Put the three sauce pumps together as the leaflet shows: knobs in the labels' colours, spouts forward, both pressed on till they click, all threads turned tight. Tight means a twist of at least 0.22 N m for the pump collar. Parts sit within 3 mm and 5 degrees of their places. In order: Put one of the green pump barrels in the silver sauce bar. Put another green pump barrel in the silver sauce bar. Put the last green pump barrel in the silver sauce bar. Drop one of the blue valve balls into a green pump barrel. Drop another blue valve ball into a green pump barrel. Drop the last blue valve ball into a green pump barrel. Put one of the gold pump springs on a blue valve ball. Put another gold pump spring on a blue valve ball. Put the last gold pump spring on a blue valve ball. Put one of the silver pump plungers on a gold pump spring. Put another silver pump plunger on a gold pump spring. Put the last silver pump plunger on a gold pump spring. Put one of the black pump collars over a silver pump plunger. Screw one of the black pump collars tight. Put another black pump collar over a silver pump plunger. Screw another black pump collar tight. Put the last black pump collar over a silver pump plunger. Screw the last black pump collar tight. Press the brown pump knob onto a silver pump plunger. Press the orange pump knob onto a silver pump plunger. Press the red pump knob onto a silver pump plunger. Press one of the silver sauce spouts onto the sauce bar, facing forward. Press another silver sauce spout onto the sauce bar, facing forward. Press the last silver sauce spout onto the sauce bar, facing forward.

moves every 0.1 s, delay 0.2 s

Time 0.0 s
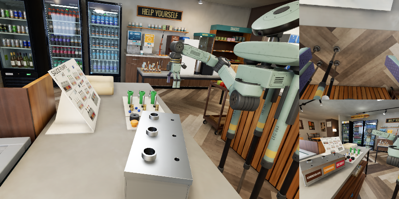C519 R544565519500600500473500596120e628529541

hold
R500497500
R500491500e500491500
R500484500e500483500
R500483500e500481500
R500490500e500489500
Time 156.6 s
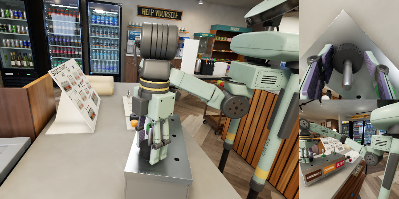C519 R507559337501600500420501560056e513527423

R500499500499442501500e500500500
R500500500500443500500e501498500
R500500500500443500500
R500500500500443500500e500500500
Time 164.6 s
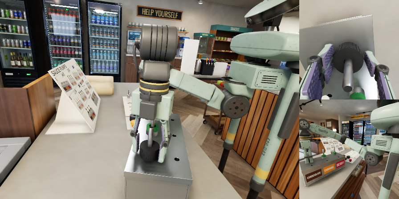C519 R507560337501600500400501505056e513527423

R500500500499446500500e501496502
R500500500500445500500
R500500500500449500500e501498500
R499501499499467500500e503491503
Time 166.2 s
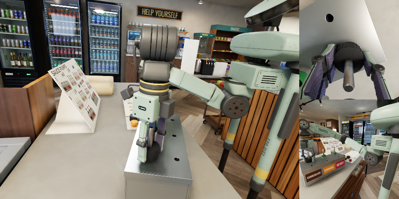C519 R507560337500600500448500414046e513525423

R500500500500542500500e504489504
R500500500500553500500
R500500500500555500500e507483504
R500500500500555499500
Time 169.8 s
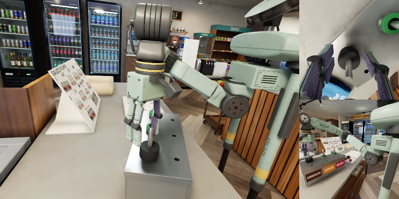C519 R501550345500600499568500573056e517516428

R481497532500482500500e500506523
R484499533501481500500e501506524
R487499534501481500500e501507525
R490500535501481500500e501508526
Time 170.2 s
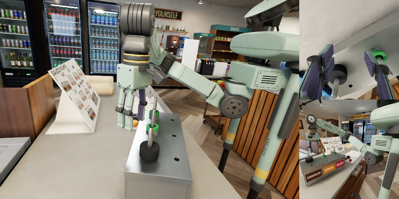C519 R494549357500600500549500587056e517519439

R492500536500481500500e503508528
R494500536500481500500e509499531
R497500536500481500500e512496532
R501500536501481500500e511501530
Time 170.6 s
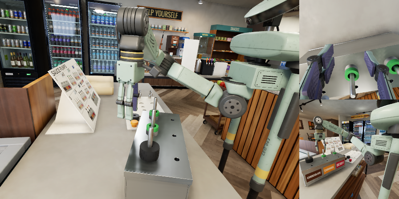C519 R491549372500600499523500597056e519522451

R503500537501481500500e513501531
R504500536500481500500e517497532
R506499535500481500500e517499531
R508500535501481500500e520497530
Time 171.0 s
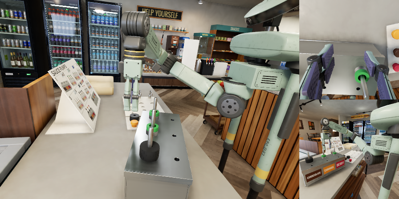C519 R492549387500600500495500600056e525521464

R508501536501481500500e520499530
R509502536500481500500e521502530
R510505536500481499500e523502530
R510510535501482499500e525502529
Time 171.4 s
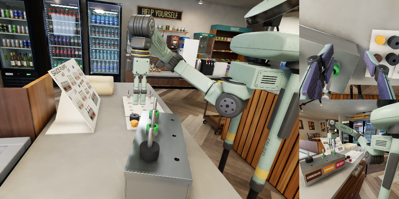C519 R496549402499600500468500595056e534522477

R511514535501481500500e528502529
R511517535500481500500e529505529
R510518535500481500500e530505527
R509519534500481500500e529507525
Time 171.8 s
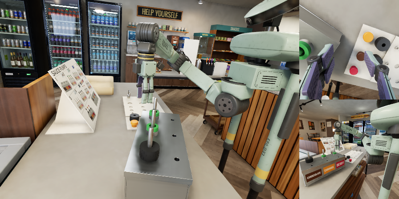C519 R501555417499600500443500582056e546523489

R509522535500481499500e532508525
R508526535500482499500e530512523
R507529537501481500500e533510521
R506530537501481500500e531515520
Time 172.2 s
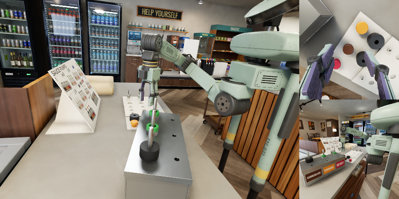C519 R505564431500600500423500564056e559527500

R505529536500483500500e530514517
R503524529500489500500e527506512
R501518522500494500500e520503508
R500509513
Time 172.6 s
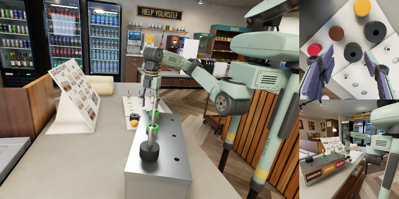C519 R507576446500600500410500545056e572532507

hold
R500500500501500500500
hold
R500502500
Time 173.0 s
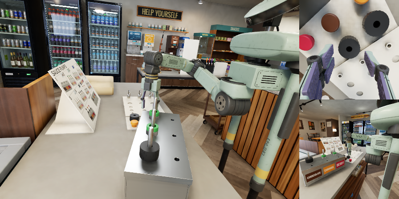C519 R507578449500600500409500542056e575533508

R500509500
R499518500
R499525500
R500527500e501511503
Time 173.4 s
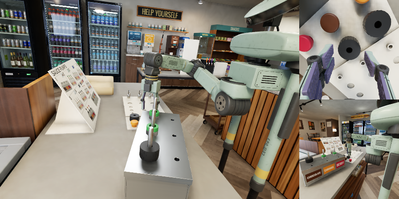C519 R507582449500600500409500542056e574534508

R500519500
R500511500
hold
hold
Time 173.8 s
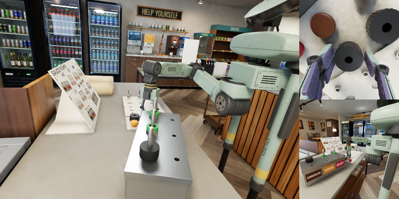C519 R507590449500600500409500542056e574538509

R500500500500500500460
R500500500500500500460
R500500500500500500460
R500500500500500500460
